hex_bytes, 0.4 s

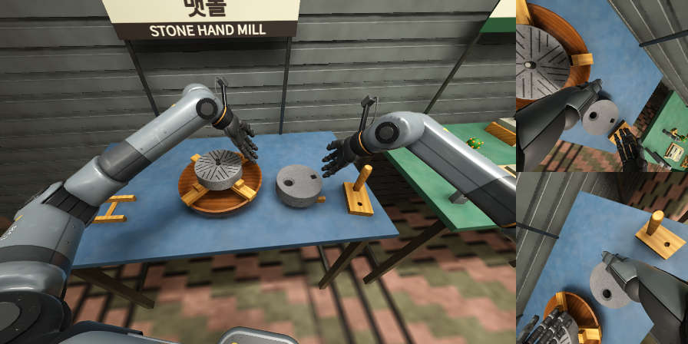R 161 369 440, -88 38 28, 46 81 35, 28, tips 58 103 74, 33 142 97, 6 153 101, -22 144 97. L 29 337 482, 98 20 -5, 18 -94 -30, 28, tips 58 -103 74, 33 -143 96, 6 -153 102, -22 -144 97. Base. Camera 1375, 0 71 70, 100 0 0

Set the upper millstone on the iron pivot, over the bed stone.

7F68E36159349F9A5CB43800800800800800800800800800800800800788723A427DE7C980AB34800800800800800800800800800800800800800800800
